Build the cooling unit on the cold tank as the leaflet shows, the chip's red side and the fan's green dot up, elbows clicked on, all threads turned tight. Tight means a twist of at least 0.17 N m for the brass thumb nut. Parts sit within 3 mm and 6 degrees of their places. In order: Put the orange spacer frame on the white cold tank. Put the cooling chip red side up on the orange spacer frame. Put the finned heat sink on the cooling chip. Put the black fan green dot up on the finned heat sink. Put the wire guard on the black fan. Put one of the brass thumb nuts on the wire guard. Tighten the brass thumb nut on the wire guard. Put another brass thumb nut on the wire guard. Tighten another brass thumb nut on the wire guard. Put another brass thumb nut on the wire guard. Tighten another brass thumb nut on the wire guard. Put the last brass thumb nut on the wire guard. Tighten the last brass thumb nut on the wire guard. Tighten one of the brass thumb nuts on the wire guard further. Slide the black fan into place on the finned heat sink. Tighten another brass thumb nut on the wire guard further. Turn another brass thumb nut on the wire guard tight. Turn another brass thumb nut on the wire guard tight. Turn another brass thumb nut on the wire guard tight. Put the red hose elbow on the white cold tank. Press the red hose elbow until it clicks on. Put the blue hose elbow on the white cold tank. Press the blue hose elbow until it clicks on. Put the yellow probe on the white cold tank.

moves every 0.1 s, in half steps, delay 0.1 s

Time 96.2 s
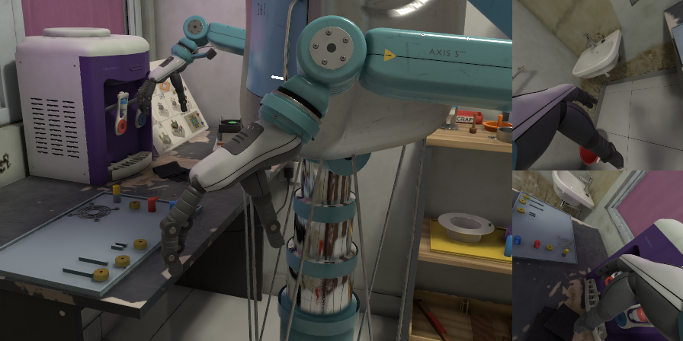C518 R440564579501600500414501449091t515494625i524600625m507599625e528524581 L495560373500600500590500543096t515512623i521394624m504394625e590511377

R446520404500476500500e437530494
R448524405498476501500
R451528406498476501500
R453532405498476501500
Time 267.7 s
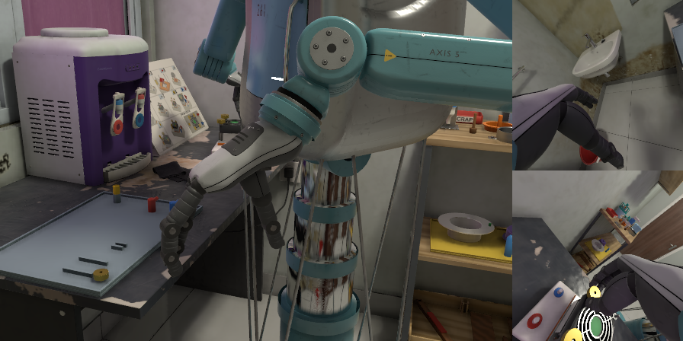C518 R494579644500600500599500484017t514530624i524562626m507563626e474530575 L495560373500600500590500543096t515512623i521394624m504394625e590511377

hold
R498500504500504500500
hold
hold
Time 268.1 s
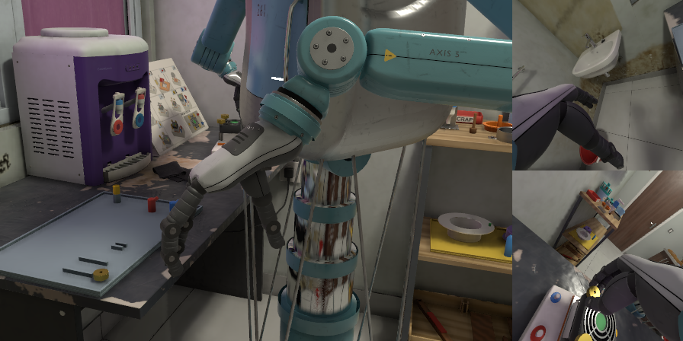C518 R494579644501600500594499465017t515530624i524562626m507563625e473526580 L495560373500600500590500543096t515512623i521394624m504394625e590511377

R500500500500500500500
hold
hold
R499500503
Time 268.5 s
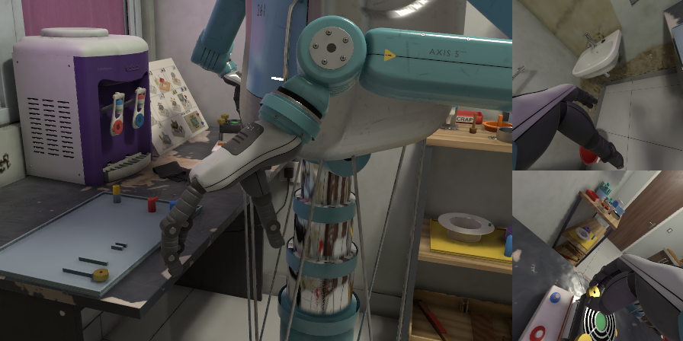C518 R494579644501600500594499465017t516530624i524562626m507562625e473526580 L495560373500600500590500543096t515512623i521394624m504394625e590511377

R500500500
hold
Rt501511497i499493498
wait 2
R499500503500498500500t501505499i499496499m500497499
R499502506501494502500t501500500i499500500m500499500
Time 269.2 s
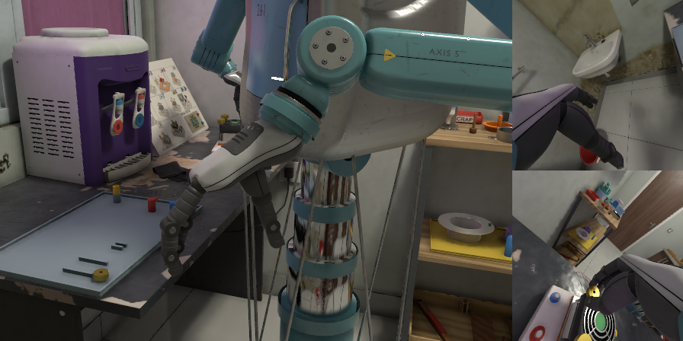C518 R494579644501600500594499465017t516530624i524562626m507562625e473526580 L495560373500600500590500543096t515512623i521394624m504394625e590511377

R499502506501484502500t500499500i500501500m500501500
R498502504500472500500t500498500i500502500m500502500
R498502504500450500500t500498500i500502500m500502500
R499500503501426502500t500497500i500503500m500502500
